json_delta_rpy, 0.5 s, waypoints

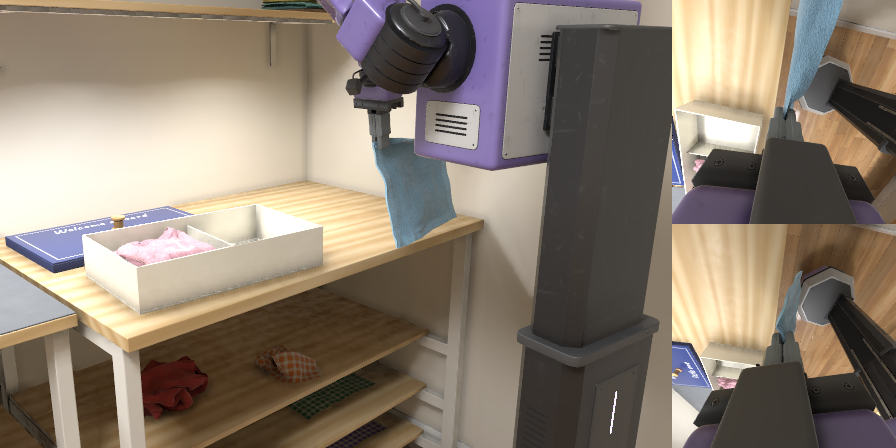R 435 -193 256, -3 17 -99, -87 -49 -6, 6. L 405 1 255, 2 -14 -99, -99 -16 1, 5. Base. Camera -631 872 455, 78 -57 -27, -59 -81 1

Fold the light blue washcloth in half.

{"right": {"position": {"x": -1.6, "y": 0.0, "z": 0.8}, "rotation": {"roll": 0.0, "pitch": -0.1, "yaw": -0.1}, "grip": 0.05}, "left": {"position": {"x": -1.6, "y": 0.1, "z": 0.9}, "rotation": {"roll": 0.0, "pitch": -0.1, "yaw": 0.1}, "grip": 0.00}, "base": {"forward": 0.1, "left": 0.0, "turn_left": 0.0}}
